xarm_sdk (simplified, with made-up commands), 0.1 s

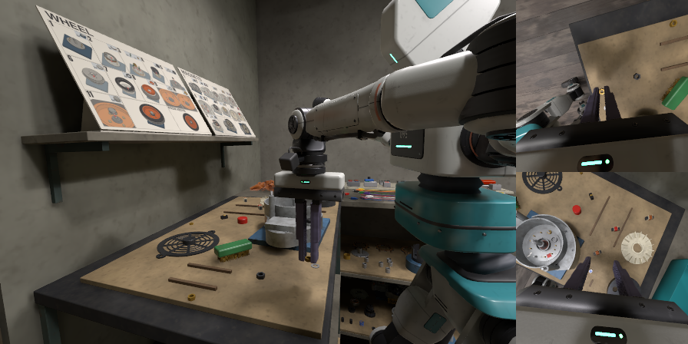R 428 -321 1063, 37 5 -93, 14 -99 0, 54. L 403 231 929, 1 0 -100, 97 -26 1, 12. Base. Camera 413 709 1153, 18 -98 -11, -98 -18 -3
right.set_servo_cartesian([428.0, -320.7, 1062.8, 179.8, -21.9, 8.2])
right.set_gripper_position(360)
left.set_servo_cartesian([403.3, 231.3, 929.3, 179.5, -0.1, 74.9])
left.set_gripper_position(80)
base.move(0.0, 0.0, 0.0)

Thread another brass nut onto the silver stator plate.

right.set_servo_cartesian([428.4, -320.9, 1062.8, 179.9, -21.9, 8.2])
left.set_servo_cartesian([401.4, 188.9, 949.3, 179.9, 0.2, 96.4])
left.set_gripper_position(1)
